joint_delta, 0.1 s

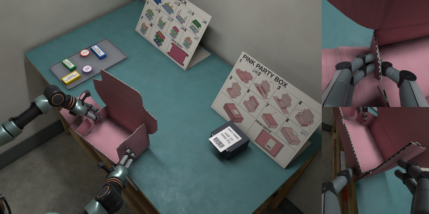R joints -11 10 110 57 -55 -15, 501 -131 97, 61 64 -47, 71 -18 68, 81, tips 0 -49 146, 12 51 147, -12 47 147. L joints 3 -6 99 12 -68 82, 563 141 42, 56 -27 -78, -17 -96 22, 0, tips 0 8 144, 12 -8 146, -12 -6 146. Torso joints 756. Base. Camera 211 -714 1231, 40 48 -79, 77 -64 0

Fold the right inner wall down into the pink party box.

R501504487527516458482t500505500i500495500m500497500 L502502492503499498500t500478487i500514494m500517492 B500500500
